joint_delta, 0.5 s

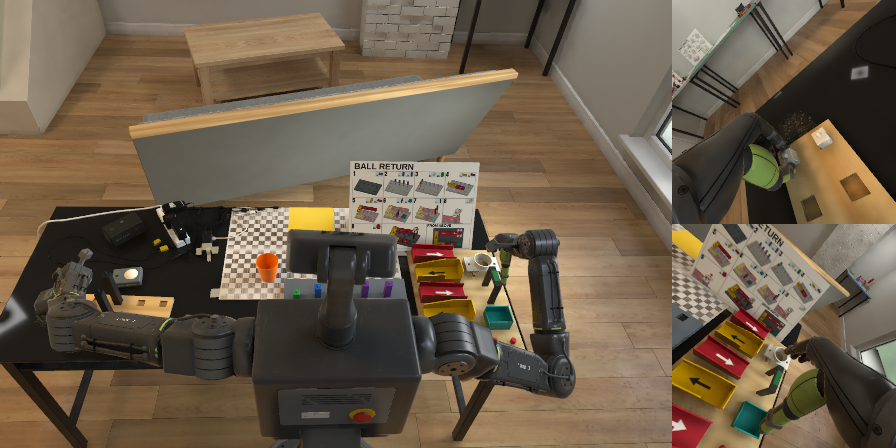R joints 1 56 29 112 61 -91 3, 403 -472 223, -2 0 -100, 100 1 -2, 96, tips 15 -12 123, 21 106 124, 4 106 125, -13 107 122, -28 104 102. L joints 57 75 -87 55 57 -52 89, 380 738 31, 0 0 -100, -6 -100 0, 8, tips 15 -30 124, 16 -61 125, 6 -44 73, -10 -41 65, -21 -40 59. Torso joints 383. Base. Camera -448 56 1247, 70 -6 -71, -4 -100 5

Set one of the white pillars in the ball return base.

Rt500500500i500500500m500500500r500500500l500500500 L528535519547492457484492t501487496i502512495m500500494r500500494l501499495 B500500500
